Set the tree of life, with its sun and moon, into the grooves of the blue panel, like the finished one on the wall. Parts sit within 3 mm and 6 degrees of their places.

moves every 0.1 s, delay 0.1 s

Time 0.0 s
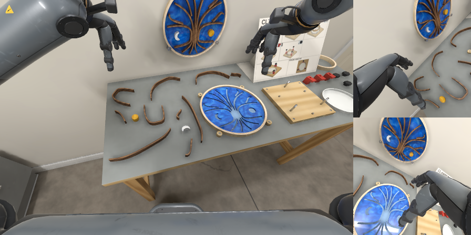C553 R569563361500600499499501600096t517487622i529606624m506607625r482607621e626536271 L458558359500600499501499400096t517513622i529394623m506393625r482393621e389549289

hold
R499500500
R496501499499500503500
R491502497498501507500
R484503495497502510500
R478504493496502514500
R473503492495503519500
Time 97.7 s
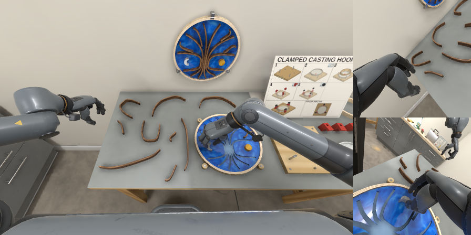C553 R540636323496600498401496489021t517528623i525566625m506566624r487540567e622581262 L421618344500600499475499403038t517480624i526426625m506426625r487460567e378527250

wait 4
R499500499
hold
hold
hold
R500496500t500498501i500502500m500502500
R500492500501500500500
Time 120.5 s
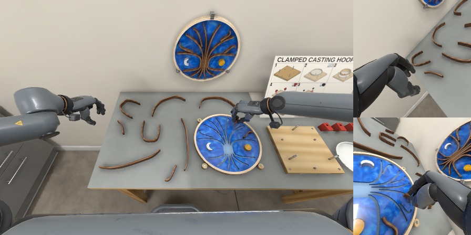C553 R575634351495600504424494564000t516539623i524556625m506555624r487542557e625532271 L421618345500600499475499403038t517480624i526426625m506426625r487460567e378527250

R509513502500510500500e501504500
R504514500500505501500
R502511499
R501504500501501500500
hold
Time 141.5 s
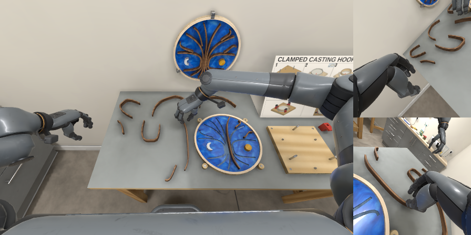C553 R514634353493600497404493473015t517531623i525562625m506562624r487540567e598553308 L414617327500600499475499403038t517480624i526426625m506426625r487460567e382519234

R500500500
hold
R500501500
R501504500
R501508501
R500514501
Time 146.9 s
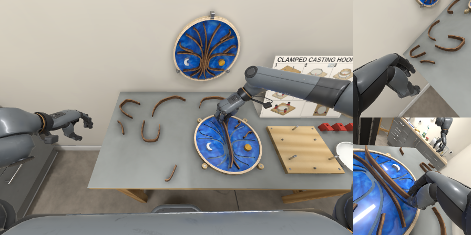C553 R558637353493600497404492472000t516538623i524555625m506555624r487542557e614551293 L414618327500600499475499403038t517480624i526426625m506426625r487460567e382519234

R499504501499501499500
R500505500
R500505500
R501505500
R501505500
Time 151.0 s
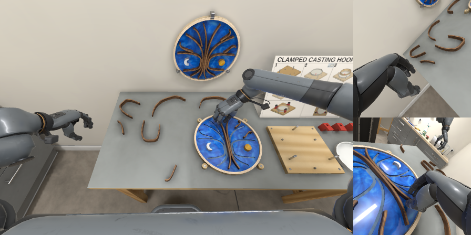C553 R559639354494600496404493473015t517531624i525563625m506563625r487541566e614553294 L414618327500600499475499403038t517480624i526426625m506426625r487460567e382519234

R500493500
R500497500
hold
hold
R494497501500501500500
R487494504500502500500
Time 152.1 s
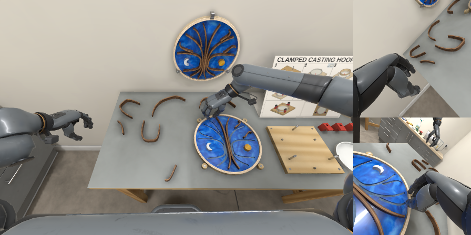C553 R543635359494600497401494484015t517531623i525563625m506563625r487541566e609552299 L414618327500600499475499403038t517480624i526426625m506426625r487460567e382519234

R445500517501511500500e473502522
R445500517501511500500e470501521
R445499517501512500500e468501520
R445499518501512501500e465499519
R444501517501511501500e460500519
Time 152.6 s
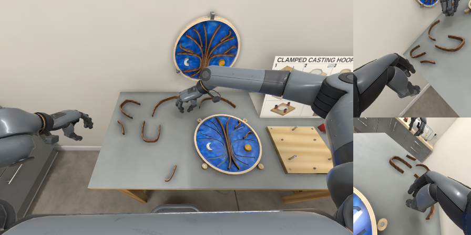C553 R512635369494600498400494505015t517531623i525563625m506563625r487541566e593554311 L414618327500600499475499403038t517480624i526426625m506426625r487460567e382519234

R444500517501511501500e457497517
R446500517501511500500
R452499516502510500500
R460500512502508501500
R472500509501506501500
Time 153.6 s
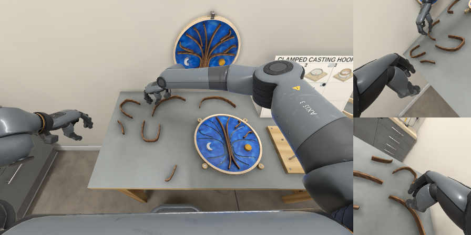C553 R474635381493600501405493531015t517531623i525563625m506563625r487541566e562554320 L414617327500600499475499403038t517480624i526426625m506426625r487460567e382519234

R501504501
R501508501500501500500
R501513501
R501517501
R501517500e495511498
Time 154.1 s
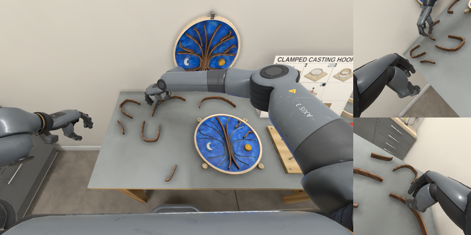C553 R474640382493600501405493531015t517531623i525563625m506563625r487541566e560558320 L414617327500600499475499403038t517480624i526426625m506426625r487460567e382519234

R501513500e495506499
R500510500
R500506500
hold
hold
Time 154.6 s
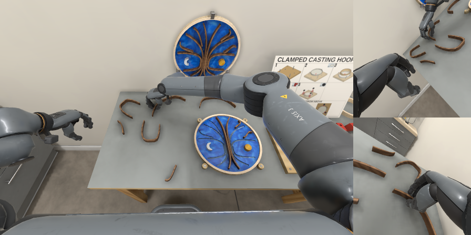C553 R474645382493600501405493531015t517531623i525563625m506563625r487541566e558560319 L414618327500600499475499403038t517480624i526426625m506426625r487460567e382519234

hold
Rt500504500i500495500m500495500
hold
R500500500t500504500i499495500m500495500
Rt500504500i499494500m500495500
Rt500504500i499494500m500495500
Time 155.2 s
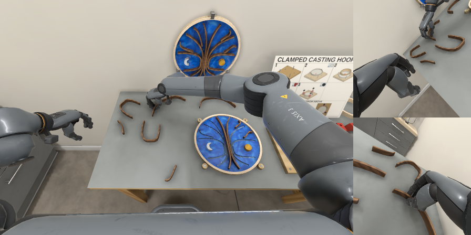C553 R474645382493600502405493531005t517536623i524557625m506557625r487541566e558560319 L414618327500600499475499403038t517480624i526426625m506426625r487460567e382519234

Rt499500500i499494500m500497500
Rt501510496i500495497m500496497r500500499
Rt503522491i499490495m500491495r500500497
Rt504530486i499487493m500488493
Rt504528487r500500497
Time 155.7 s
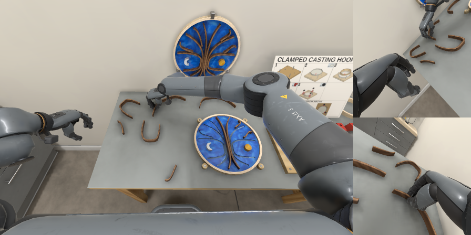C553 R474645382493600501405493531000t517537623i524554625m506554624r487541564e558560319 L414618327500600499475499403038t517480624i526426625m506426625r487460567e382519234

Rt504527488i499485493m500487493r500500497
hold
Rr500500497
hold
Rr500501497
R500498500
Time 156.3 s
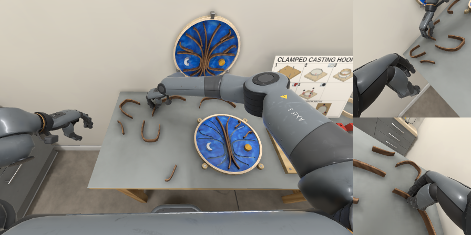C553 R474645382493600501405493531000t516538623i524554625m506554624r487541559e558560319 L414618327500600499475499403038t517480624i526426625m506426625r487460567e382519234

R500493499
R500488499r500501498
R500484500
R503479499500502500500
R509473497500506500500e515466503
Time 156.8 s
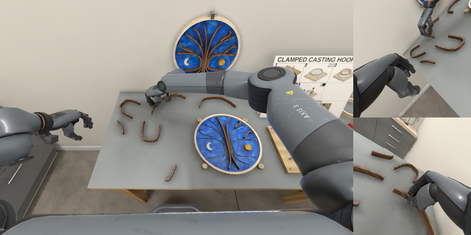C553 R474639381493600502405493532000t516538623i524554625m506554624r486542556e560557320 L414618327500600499475499403038t517480624i526426625m506426625r487460567e382519234

R513476494500510499500
R516486493499512499500
R518494492499513500500e507467498
R519497491499513500500e515481497
R521500487498516500500e533505495
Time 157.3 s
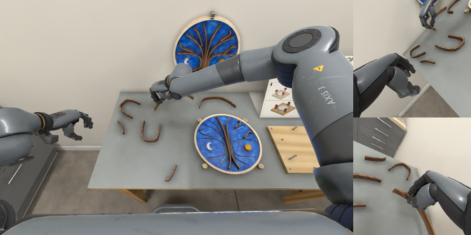C553 R483631378495600503414494550000t516538623i524554625m506554624r486542556e566537320 L414618327500600499475499403038t517480624i526426625m506426625r487460567e382519234

R529501484498522499500
R536499484499527499500
R538498484501529500500
R537499483501528500500
R536500483500528499500e526508486
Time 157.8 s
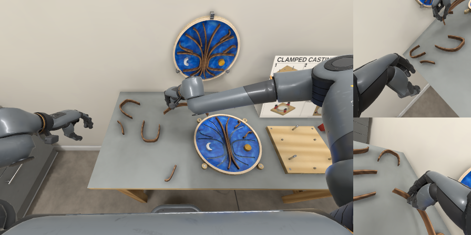C553 R500631369497600503445496583000t516538623i524554625m506554624r486542556e589547314 L414618327500600499475499403038t517480624i526426625m506426625r487460567e382519234

R536500483500528499500e520503488
R537501483500528499500
R538501483500528499500
R538501483500528499500
R538501483500528498500e511503491
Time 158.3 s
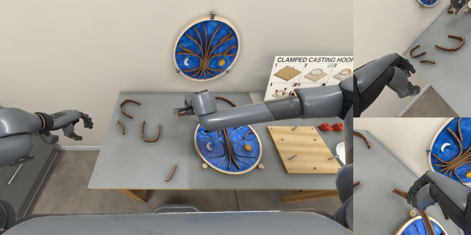C553 R521630360500600504495495600000t516538623i524554625m506554624r486542556e602550305 L414618327500600499475499403038t517480624i526426625m506426625r487460567e382519234

R537501483500528498500e508501493
R537502483501528499500e510502491
R537502483501528499500e508503492
R535504483501526499500e508504492
R530508486501523499500e506505494
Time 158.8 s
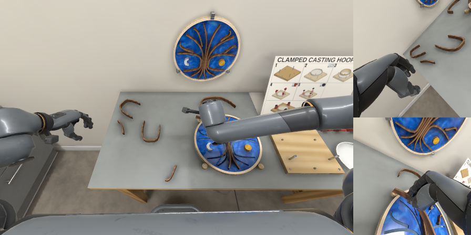C553 R541630350503600506546493588000t516538623i524554625m506554624r486542556e609551300 L414618327500600499475499403038t517480624i526426625m506426625r487460567e382519234

R523513489500517499500
R512515494499509499500
R505513498499504499500
R501506500
hold
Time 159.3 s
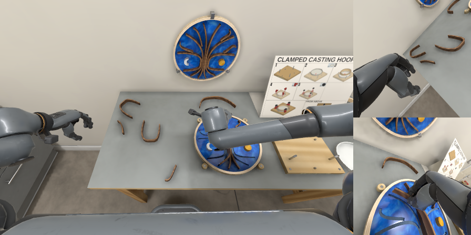C553 R550636346506600506564492576000t516538623i524554625m506554624r486542556e610555297 L414618327500600499475499403038t517480624i526426625m506426625r487460567e382519234

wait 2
R499501500
R497503500
R497505500
R498505500
R499505500t505526488
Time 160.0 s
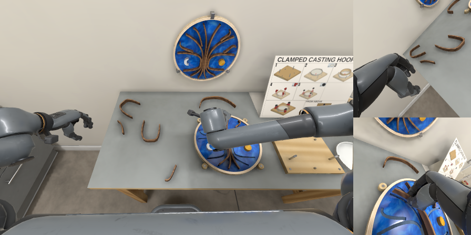C553 R549638347506600505564492576000t516538623i524554625m506554624r486542556e609556298 L414618327500600499475499403038t517480624i526426625m506426625r487460567e382519234

R501505500
R502505500
R501505500
R501505500
R501505500
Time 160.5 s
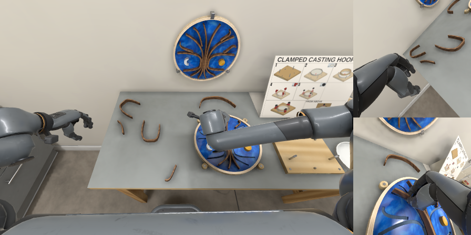C553 R549640347506600505564492576000t517538623i524554625m506554624r486542556e609558298 L414618327500600499475499403038t517480624i526426625m506426625r487460567e382519234

R500505500
R500506499
R500505499
R500504500
hold
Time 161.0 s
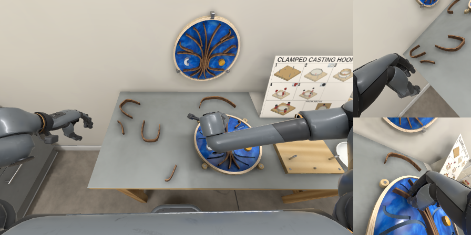C553 R549643347506600506564492576000t517539622i524555625m506555624r486542556e608559298 L414618327500600499475499403038t517480624i526426625m506426625r487460567e382519234

R500499500
hold
R500500500
hold
hold
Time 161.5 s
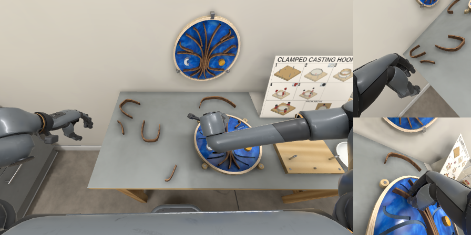C553 R549643347506600505564492576000t517539622i524555625m506555624r486542556e609559298 L414618327500600499475499403038t517480624i526426625m506426625r487460567e382519234

hold
R499500500500500499500
R499500499499500498500
R500500499499501498500
R500500499500501498500
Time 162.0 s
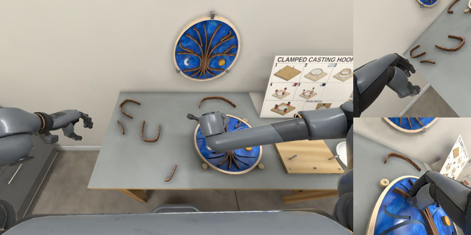C553 R549643347507600505564492576000t517539622i524555625m506555624r486542556e608559299 L414618327500600499475499403038t517480624i526426625m506426625r487460567e382519234

hold
R500501499500500499500
R500502499
R500502499
R499502500
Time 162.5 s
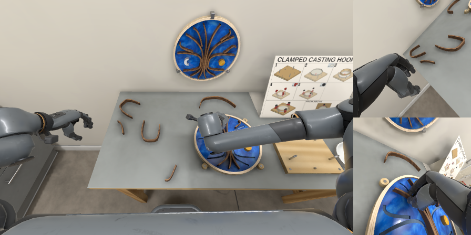C553 R549643346509599505565490576000t517539622i524555625m506555624r486542556e607560299 L414618327500600499475499403038t517480624i526426625m506426625r487460567e382519234

hold
R500500500
hold
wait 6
R499500500501500499500
hold
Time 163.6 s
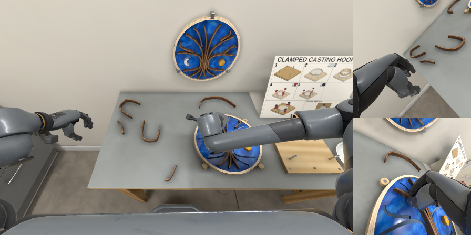C553 R549644346510599505565490576000t517539622i524555625m506555624r486542556e607560300 L414618327500600499475499403038t517480624i526426625m506426625r487460567e382519234

R499500500501499499500t505525489i499483492
hold
R499501500
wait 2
R500502500
hold
R500500500
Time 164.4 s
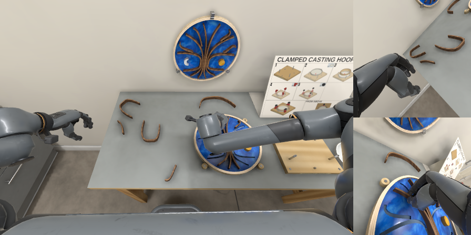C553 R549644347511599506564488576000t517539622i524555625m506555624r486542556e607561300 L414618327500600499475499403038t517480624i526426625m506426625r487460567e382519234

R499500500
hold
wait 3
R500501500t503520492i499487494m500489494
R499501500500499500500t501508498i500495498m500496498
Rt500499500i500501500m500501500
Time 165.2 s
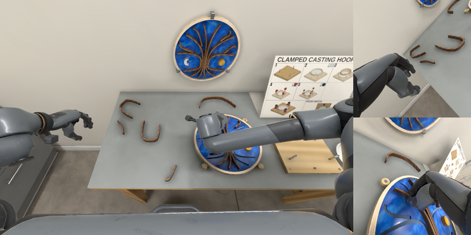C553 R549643347511599507564488576000t517538623i524555625m506555624r486542556e606561300 L414618327500600499475499403038t517480624i526426625m506426625r487460567e382519234

Rt500499500i500501500m500501500
Rt500498500i500501500m500501500
Rt500497500i500501500m500501500
Rt501494500i500505499m500505499r500500501
Rt501492501i501506499m500506499r500499505
Rt500491502i500504500r500499506
Rt500491502m500502500r500499505
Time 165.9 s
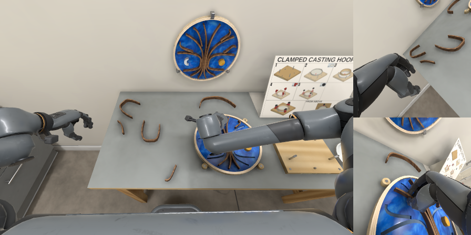C553 R549643347511599507563488577011t517535622i525562624m506562624r487542559e607561300 L414618327500600499475499403038t517480624i526426625m506426625r487460567e382519234

Rt500491502r500499505
Rt500491502r500499504
Rt500491502r500499503
Rr500500502
R500502499t499492502
hold
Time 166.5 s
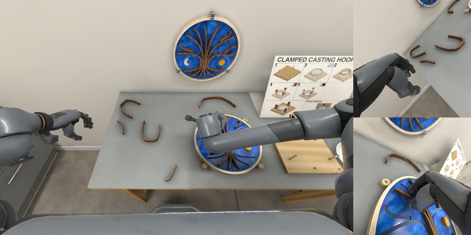C553 R549643347510599507563488577017t517530624i525563625m506563624r487540566e607560300 L414618327500600499475499403038t517480624i526426625m506426625r487460567e382519234

R500501499t499492501
R500499498
R500496499
R500492500t500497500
R500488500t500506500
R501488500t500508499
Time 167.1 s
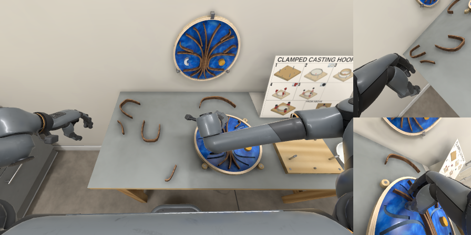C553 R548641346511599507563488577024t516523624i525563625m506563624r487540567e607560300 L414618327500600499475499403038t517480624i526426625m506426625r487460567e382519234

R501490500
R500494500
hold
hold
R501494500 L503502504500502500500t500498500i500503500m500502500
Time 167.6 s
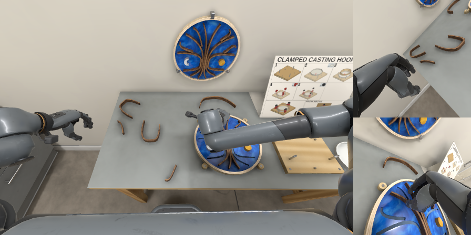C553 R549637346511599507563488577016t516530624i525563625m506563624r487540567e608558299 L414618327500600499475499403038t517480624i526426625m506426625r487460567e382519234

R503486500500498500500 L506504510501505500500t500492500i499509500m500508500
R509479500499493501500 L510506517501509499500t500497500i500504500m500503500
R518476501498487501500e524472477 L516509525501513499500t500491498i500505499m500504499r500500499
R527479500496480501500 L521512531502516499500t500499500i500504500m500502500r500499500
R533485500496475502500 L523514536502518499500t500497500i499505500m500505500r500500501
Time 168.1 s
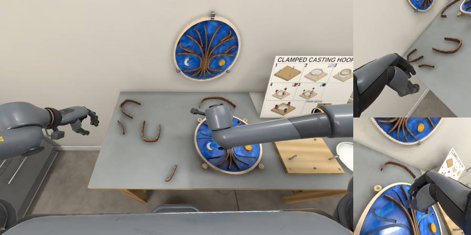C553 R553629347509599506554490583016t516530624i525563625m506563624r487540567e615550293 L419621334501600500462501407026t517474623i525432625m506431624r487460567e380524243

R537489500496472502500 L523515537502519499500t500498501r500500501
R537490500496472502500 L523514536503518499500t500497500i500502500m500504500
R537490500496472503500 L519516531502516499500t500495499i500504499m500503499r500500499
R536490500497472503500 L514517523502512499500t501486496i499508498m500507498r500500497
R531491500498476503500 L508516513502507500500t500499500i500501500m500501500r500500499
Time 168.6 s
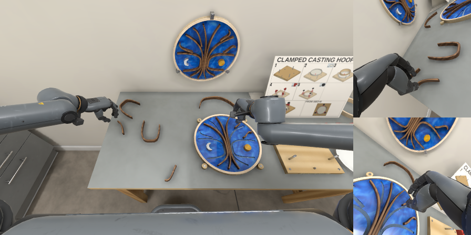C553 R571622346503600502506498600016t516530624i525563625m506563624r487540567e627534265 L431630353504600502434505425016t517470623i525438625m506437624r487460567e379536266

R526492500498480502500 L503513505501503500500t500496499i500501499m500502499r500500499
R518495500499486501500 L500507502t499506502i500495501m500497501r500500502
R511497500500491501500 Li500497501
R505498500 Lr500500501
L500500499
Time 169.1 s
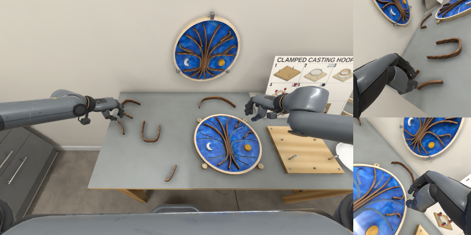C553 R584619346499600500473500596016t516530624i525563625m506563624r487540567e628527253 L434635357505600504429506430012t517467623i525438624m506439624r487460567e380540272

hold
hold
L499503500
L498508500
L498514499
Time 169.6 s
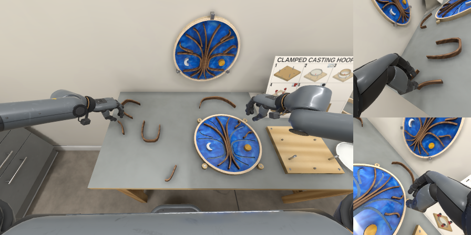C553 R584618346499600500473500596016t516530624i525563625m506563624r487540567e628527253 L433636357505600504429506430014t517468623i525438625m506438624r487460567e380541272

L499518499500500501500
L499517500
L499513500
L500509500
L500506500
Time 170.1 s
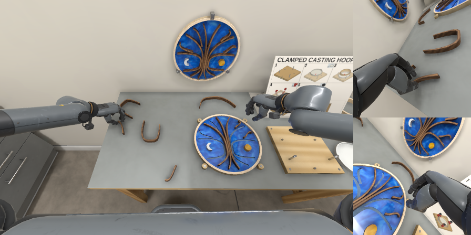C553 R584618346499600500473500596016t516530624i525563625m506563624r487540567e628527253 L433644357504600504429505430014t517468623i525438625m506438624r487460567e381545275

hold
hold
hold
Lt500495500i499506500m500504500
hold
Lt500495500i499506499m500504500
